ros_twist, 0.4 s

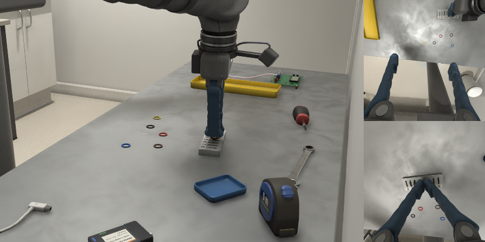R 541 69 38, -2 10 -99, 20 -97 -11, 1. L 378 172 288, 0 0 -100, 0 -100 0, 124. Camera 792 -717 353, -35 87 -34, 92 38 2

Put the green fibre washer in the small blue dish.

right_twist: {linear: {x: -0.001, y: 0.000, z: -0.012}, angular: {x: 0.00, y: 0.00, z: 0.00}}
right_gripper: {position: 0.000}
left_twist: {linear: {x: 0.000, y: 0.000, z: 0.000}, angular: {x: 0.00, y: 0.00, z: 0.00}}
left_gripper: {position: 0.124}
